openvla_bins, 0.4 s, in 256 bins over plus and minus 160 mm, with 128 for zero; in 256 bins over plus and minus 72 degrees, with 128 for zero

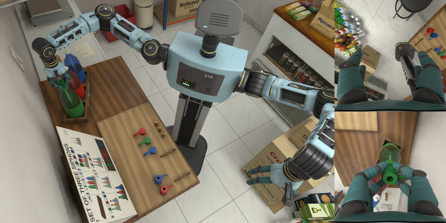R -519 -139 1085, -7 54 84, -84 42 -34, 8, tips 20 -12 130, 19 12 131, -19 12 130, -19 -13 131. L 342 241 730, -6 54 84, -94 -33 14, 112, tips 19 66 131, 19 -66 131, -19 -66 131, -19 66 131. Base. Camera 1165, 7 -54 -84

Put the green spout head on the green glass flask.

128 129 130 127 139 145 0 128 129 128 128 127 127 128 127 127 128 129 127 128 128 128 128 128 128 255 128 128 128 128 128 128 128 128 128 128 128 128 128 128 128
